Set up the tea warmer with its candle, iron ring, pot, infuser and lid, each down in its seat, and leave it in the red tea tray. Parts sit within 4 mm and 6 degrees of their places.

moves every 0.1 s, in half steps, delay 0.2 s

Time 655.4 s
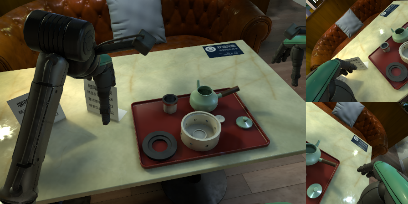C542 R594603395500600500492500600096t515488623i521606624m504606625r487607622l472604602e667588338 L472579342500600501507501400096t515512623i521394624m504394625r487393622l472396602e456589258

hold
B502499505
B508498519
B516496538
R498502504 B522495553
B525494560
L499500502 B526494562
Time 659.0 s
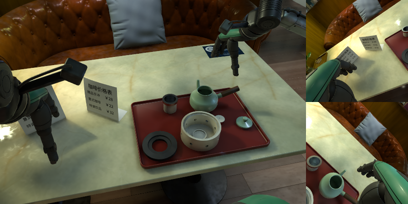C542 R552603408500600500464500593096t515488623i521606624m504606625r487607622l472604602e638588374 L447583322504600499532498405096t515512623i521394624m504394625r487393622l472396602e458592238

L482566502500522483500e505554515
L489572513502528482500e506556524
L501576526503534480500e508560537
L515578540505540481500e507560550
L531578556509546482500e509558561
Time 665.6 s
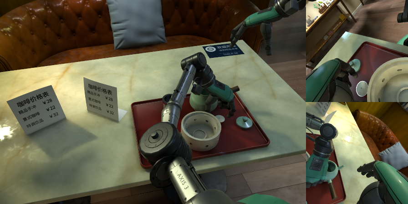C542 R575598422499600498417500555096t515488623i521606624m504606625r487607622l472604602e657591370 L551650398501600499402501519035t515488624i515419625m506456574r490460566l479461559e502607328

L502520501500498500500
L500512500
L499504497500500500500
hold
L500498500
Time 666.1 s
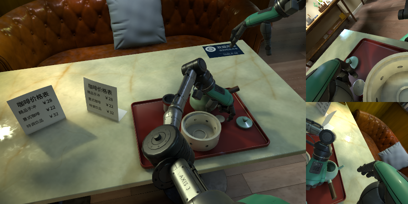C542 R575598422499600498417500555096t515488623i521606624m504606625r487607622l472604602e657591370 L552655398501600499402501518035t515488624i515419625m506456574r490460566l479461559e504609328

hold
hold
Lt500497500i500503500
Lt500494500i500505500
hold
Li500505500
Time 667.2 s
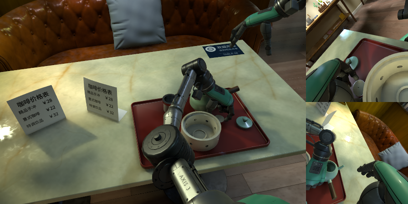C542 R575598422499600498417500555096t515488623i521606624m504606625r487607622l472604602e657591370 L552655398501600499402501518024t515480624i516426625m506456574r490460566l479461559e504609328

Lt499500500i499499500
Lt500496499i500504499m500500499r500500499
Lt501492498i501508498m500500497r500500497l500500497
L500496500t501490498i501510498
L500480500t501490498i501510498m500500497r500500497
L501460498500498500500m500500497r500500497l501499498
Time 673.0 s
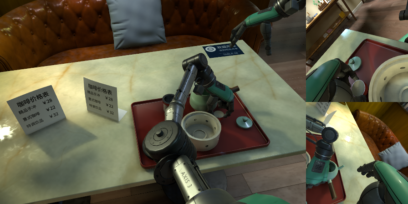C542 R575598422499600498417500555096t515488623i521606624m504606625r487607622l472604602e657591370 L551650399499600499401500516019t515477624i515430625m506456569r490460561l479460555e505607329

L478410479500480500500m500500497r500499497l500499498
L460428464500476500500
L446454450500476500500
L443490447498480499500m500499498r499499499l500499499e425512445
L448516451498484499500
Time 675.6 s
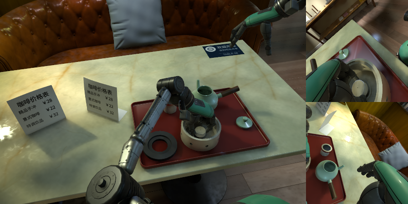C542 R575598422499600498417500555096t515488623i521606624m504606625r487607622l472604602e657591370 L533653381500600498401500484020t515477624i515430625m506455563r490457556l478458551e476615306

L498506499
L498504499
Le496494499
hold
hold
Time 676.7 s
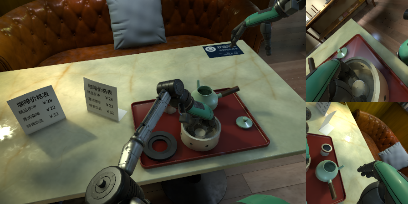C542 R575598422499600498417500555096t515488623i520606624m504596625r487602622l472603603e657591370 L532655381500600499401500484020t515477624i515430625m506455563r490457556l478458551e476615305

Rm501491477r502484459l505471452
Rm501498492r501498485l501495470
Rm500499495r500500498l500501492
Rr500500498l500500498
R489504494502496501500t500505502i500490502m500500497r500501496l500500498 Lt501493499i501506499
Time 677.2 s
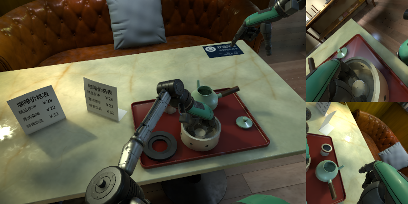C542 R575598422499600498417500555072t515488623i515605624m506544579r490540569l479538562e657591370 L532655381500600498401500484020t515477624i515430625m506455563r490457556l478458551e476615305

R467512479504488501500t500510502i500484502 L500500500502498501500t500499500i500501500
R446522467506478502500t500511501i500484501 Lt500501500i500499500
R434526461508470503500t500512500i500488500 L500500500t500502500i500498500
R430528459508466503500t500510500i500489500 Lt500502500i500498500
R435528461508464503500t500511500i500488500 Lt500503500i500498500
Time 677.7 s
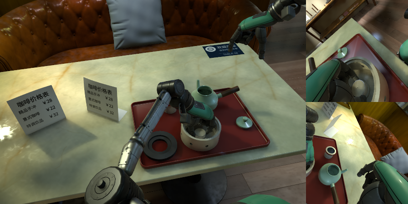C542 R569601418498600501412498548056t515496625i515591626m506544575r490540566l479539560e654593370 L532655381500600499401499483022t515478625i515429625m506455563r490457556l478458551e475615305

R441528463509464503500t500512500i500489500 L500488500t500503500i500497500
R446526467509464505500t500511500i500495500 L500466500i500498500
R450524469509464505500t500510500i500497500 L500440500m500501504r500501502l500501502
R452524469509464503500t500501499i500495499 L501420498m500500506r500502506l500501503
R453524472509464503500t501513498i502482496m500500497r500500498l500501498e471510504 L486422491496494499500m500500506r500501505
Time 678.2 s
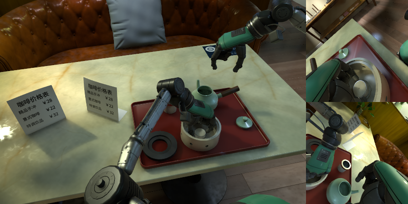C542 R551609409494600507402493517031t515513625i515575626m506544574r490540566l479539559e646598372 L532652381500600499401499483027t515482625i515425625m506455563r490457556l478458551e475614305

R453526472509466503500t500501500i500499500m499500500r500499500l500501500e471510502 L457448478491480495500m500500506r500501503l501501505
R453526472509464503500t500510499i500494499m500500499r500500499 L436478470488470491500m500501505r500500502l501501504
R453524472509464503500t499497501i498510502m500500502r500500501 L435496469488466491500m500501504r500500502l501501504
R457526473508464503500i499506501 L443504470488466493500r500500502
R458528474508464503500m500500501 L448506474488466493500r500500502e468494443
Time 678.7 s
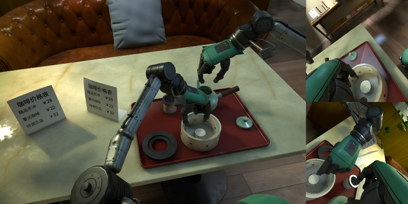C542 R538616401488598513402490483019t516522624i516568625m506544573r490540565l478539559e638602373 L525636377503600495404502471027t515482625i515425625m506456572r490459561l479460557e469609301

R458530474509464503500 L451508476488466491500m500500501r500500502l500500501e471492445
R457530473509464503500 L451510476488464491500
R457530473509466505500 L451510476488464493500r500500502
R457534473509466505500 L451512476489466494500r500501501
R456536475509464503500 L451516476490466492500r500501501
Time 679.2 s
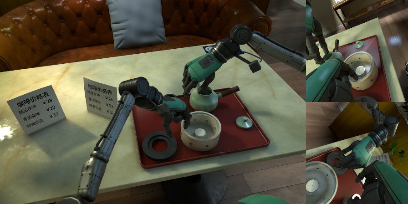C542 R526623394480597516414491450024t515520625i515574626m506544574r490540566l478540559e627605372 L511638370514598487419504441027t515482625i515425625m506457574r490459565l479461559e461608285

R457540473509464503500 L451520476488466491500
R457546473509464503500 L450522475488466491500
R456552475509464503500 L448526474488468493500
R458556476508466503500 L456534475489472494500
R465558479508472503500 L468538482493478495500
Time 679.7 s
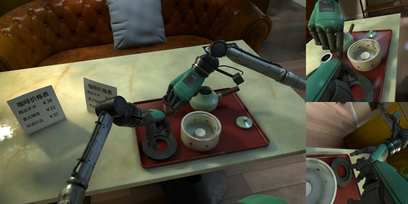C542 R514634387471594516435493424024t515520625i515574626m506544574r490540566l478540559e614609369 L498643363526595483442501418027t515482625i515425625m506457574r490460566l479461559e457606271

R476556485508478503500 L481532489496486499500
R486550493506482502500 L493516495498494499500
R494536498502488501500e488502493
R498518499e498498499
Re501500498 L500498500
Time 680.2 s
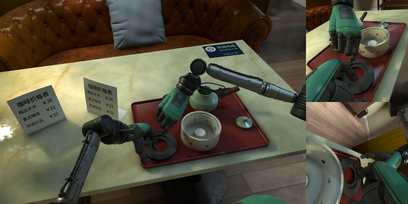C542 R505649383466593514456497410024t515520625i515574626m506544574r490540566l478540559e603612364 L491651359533593483457498410027t515482625i515425625m506457574r490460566l479461559e456605263

hold
hold
R498508493502500501500 L506508507t500497500i500502500
R494518487 L512516513498502499500t501490499i501509499m500500498r500500499l500500499
R495524490 L509520510t500496500i500503500m500499500r499500500l501500500
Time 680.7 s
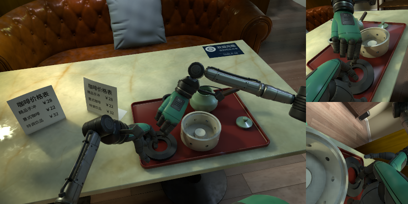C542 R505652382465593514458497409024t515520625i515574626m506544574r490540566l478540559e602612364 L491650359533593483457498410027t515482625i515425625m506457574r490460566l479461559e456605263

R498522495 L503522503t500501500i500499500r500500501
R501520498 L500520500m500500501r500500501l500500501
R500516500 L500516500
L500508500
R500502500
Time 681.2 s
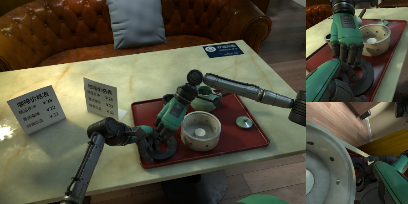C542 R504657381465593514458498409024t515520625i515574626m506544574r490540566l478540559e602614363 L492656361533593481456497410023t515479624i515427625m507456574r490460566l479461559e457608266

hold
hold
R500502500501500498500t501500500 L500504500501500498500
L500506500501500496500
L498506499i500499501
hold
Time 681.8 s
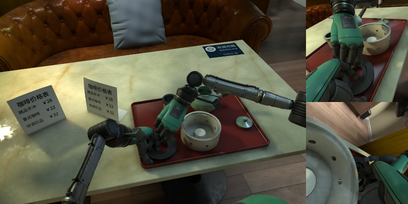C542 R504658381465593515458499409024t514520624i515574626m506544574r490540566l478540559e602615362 L492657361533593482456498410024t515480624i515427625m507457574r490460566l478461560e457608266

L500506500i499499501
Rt502500500
Rt501503500i500497500 Lt499497500i499502500
R499500502t501506500i500494500 L501504498t499494500i499506500
L501502498
Rt501505500i500494500 Lt500495500i500507500
R500500500t500505500i500494500 Lt500495500i500508499
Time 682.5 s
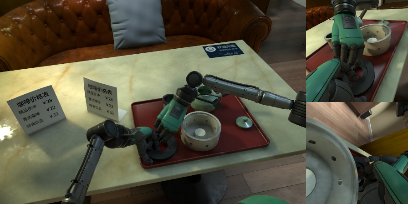C542 R504658381466593515458499409022t514521624i515572626m506543574r490540566l478540559e602614362 L492657361535592483456500410022t515479625i515428626m507457574r490460566l478461560e457608265

Rt501505500i500498500 L499502497t500495500i500503499
Rt500501499i500496499 Lt500499500i500506499
Rt501509498i501489497m500500498r500500499l501500499 Lt501492498i502513497m500500499r500500498l501500499
R500500500t502516495i503480494m500500497r500500497l501500497 Lt502484495i503521494m500500497r500500497l501500497
Rt503521494i504476492m500500497 L500502500t502479493i504526492
R499498497t502518495i503480494m500500497r500500497 Lm500500497r500500497
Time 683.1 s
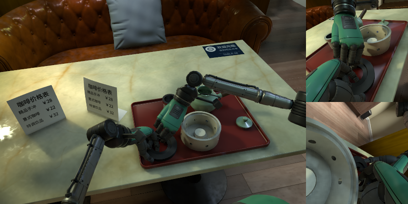C542 R504658381466593515458499409015t514526624i515568626m506544573r490540565l479540559e602614363 L492657361534592483456500410014t515473625i515431626m507457574r490460566l479461559e457608265

Rt501511498i502487497m500500497r500500497l500500498 L502502501t502479493m500500497r500500497l501500497
R498498495t501509498i502490497m500500497l500500498 L501502503m500500497e499494504
Rm500500497r500500497l500500498 Li504523492m500500497r500500497
Rm500500497r500500497l501501498 L502500501m500500497r500500497l500500498
R500498496502500501500t500514496i501489497m500500497l501501498 L502500501497500501500
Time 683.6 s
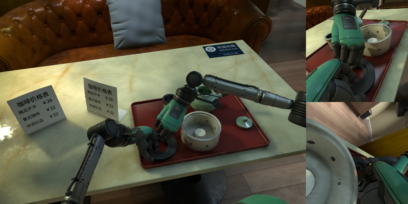C542 R504658380466593515458499409015t515525625i515566625m506544569r490540561l479540555e602614362 L492657362534592483456499410014t515474624i515434626m507457569r490460561l479461555e457608266

R500498496504500500500t500517496i501488497m500500497r500501498l500501498 L502498501495500502500m500500497r500499497l500500498
R499496497505500498500t501519495i502486496m500500497r500501498l500500498 L502496501495500502500
R499494497505500498500t501520495i503483495m500501498l500501498 L502496501495500502500t502480494i502518494m500500497l500499498
R499492497t501522494i503481494m500501498r499501499 L501494503t501482495i501516495m500499498r499499499
R499490497503500499500t501523493i503480493l500501499 L502492501497502501500t502480494i502518494
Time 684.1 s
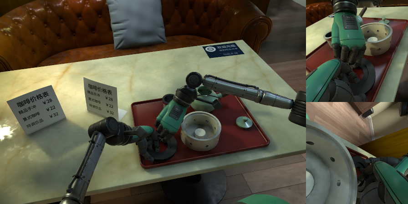C542 R503658380467593518457502410015t516525624i515565625m507544564r491541557l479541552e602614363 L492657362533592480457496410014t515475624i516435626m507456565r490460558l479461552e457608267

R499488497r499501499 L502488501t503476493i503520494m500499499r500499499l500499499
R501486498t500523493r500502499 L502486501499500502500t504475492i504520493r500498499
R501476496 L502476501i503520493l500499500
R503462497500502500500 L502462501500502500500t503476493l500499500
R505446498502504501500 L503444503500504500500
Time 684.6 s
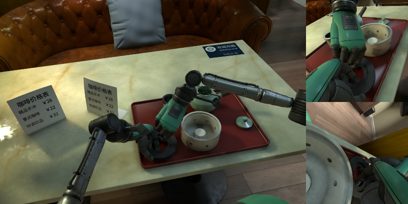C542 R503656380468593519457504410015t516525624i515565625m507545563r490542556l478542551e602613363 L492655362532592478456494410015t515475624i516435626m507455563r490458556l478459551e457607268

R509432499502506501500e513472517 L505432504500506500500
R515422499500508500500 L511420506500508500500
R525418501500510500500 L520416509500510500500
R537420505500510500500 L531418514500510500500
R548426507500510500500 L543426516500512500500
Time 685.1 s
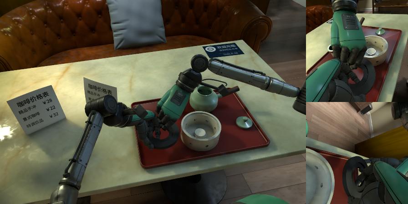C542 R506640380469593521453504412015t516525624i515565625m507545563r490543556l478542551e605608366 L494639362531592476452494413015t514476625i515436625m507455562r490457556l478458551e457605271

R564444513498512499500 L556442521500512500500
R575462517498512499500 L568460525500512500500e513496556
R580486519500512500500e577504511 L576484526500512500500e518500556
R581508517500510500500e581512506 L578504525500512500500e521508553
R573524516498510499500e573518497 L571522522500510500500
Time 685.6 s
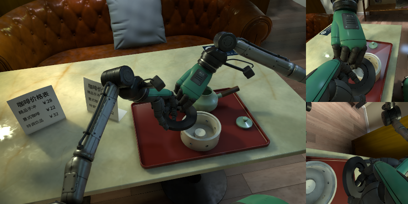C542 R521625384471592524443504418015t516525624i515565625m507545563r490543556l478542551e618605371 L508625368528592473442494419015t514476625i515436625m507455562r490457556l478458551e459603283

R563536515498508499500e562522493 L559536520500508500500
R547540511501506498500 L546540515500506500500
R534544506501506498500 L533542510501506498500
R518538502 L519536507
R509532499500502500500 L510530502502502501500
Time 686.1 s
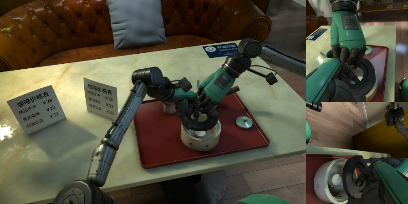C542 R538634388473593527437504423015t516525624i515565625m507545563r490543556l478542551e637610370 L524633373526592470436494424015t514476625i515436625m507455562r490457556l478458551e464607294

R503518499 L504516500t504475492i503518494
R501504498t499523493
L500496500
hold
hold
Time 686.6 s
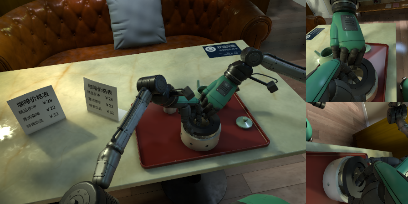C542 R540640389474593527435504424015t515525624i515565625m507545563r490543556l478542551e641613369 L525639373525592471434494425015t515475625i515435625m507455562r490457556l478458551e466610294

R501502498501500503500 L500500500499500502500
R501508498 L503504499500500504500
R501508496501500503500 L503506499
R501506498501500503500 L500506500501500503500
R499506497 L500506500
